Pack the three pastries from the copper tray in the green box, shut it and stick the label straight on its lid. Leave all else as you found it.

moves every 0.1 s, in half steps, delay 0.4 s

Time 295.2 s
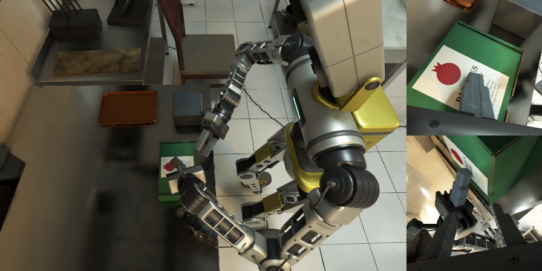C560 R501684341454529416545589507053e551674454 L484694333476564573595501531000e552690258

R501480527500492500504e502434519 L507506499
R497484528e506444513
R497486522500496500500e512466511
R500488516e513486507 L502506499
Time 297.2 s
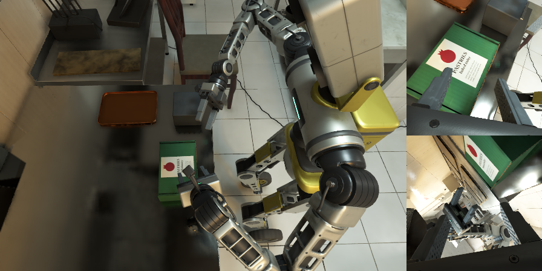C560 R503672359468529410543589514070e554640471 L493675316476564573595500531060e555684246

L499494483
hold
hold
hold
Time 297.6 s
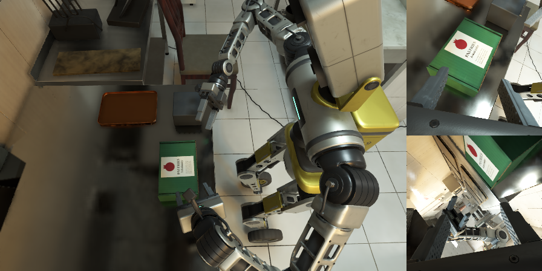C560 R503672359468529410543589514070e554640471 L494668300476564573595500531070e558678239

hold
hold
hold
hold
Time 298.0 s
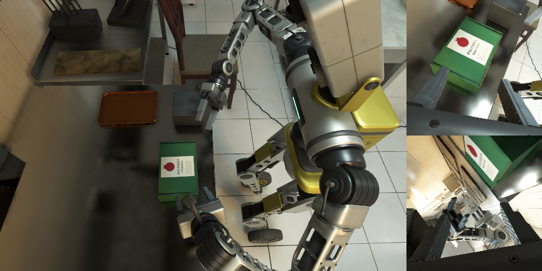C560 R503672359468529410543589514070e554640471 L494667298476564573595500531070e559678238

hold
hold
hold
hold
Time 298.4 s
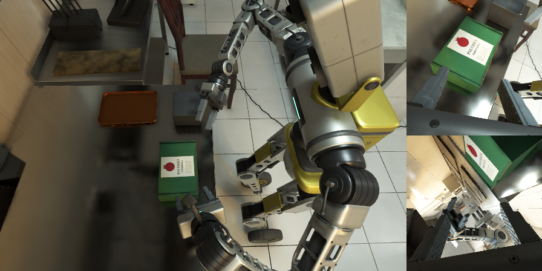C560 R503672359468529410543589514070e554640471 L493667298476564573595500531070e559678238

hold
hold
hold
hold
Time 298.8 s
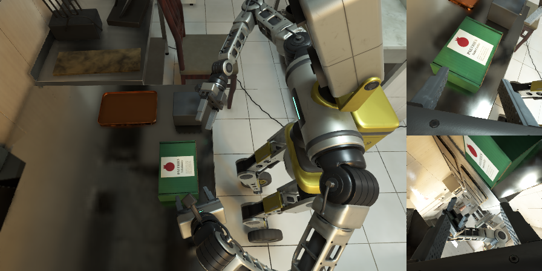C560 R503672359468529410543589514070e554640471 L493667298476564573595500531070e559678238

done
